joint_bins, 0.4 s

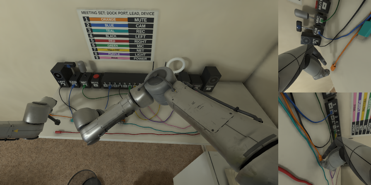R joints 83 -5 -106 87 61 -110 108, 494 97 21, -7 -64 -76, 99 -11 0, 1, tips 16 37 134, 17 61 135, 7 47 80, -11 43 71. L joints 48 84 -96 118 2 -67 74, 531 526 44, 4 64 -77, -100 6 0, 7, tips 16 -34 134, 17 -68 135, 7 -46 80, -11 -43 71. Torso joints 884. Base. Head 0 47. Camera 133 4 632, 68 0 -73, 0 -100 0

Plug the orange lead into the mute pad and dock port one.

121 131 134 120 116 125 116 9 128 128 128 128 129 128 128 128 128 128 128 128 128 129 128 129 128 128 128 18 128 128 128 128 128 128 128 128 128 128 128 128 128 128 128 128 128 128
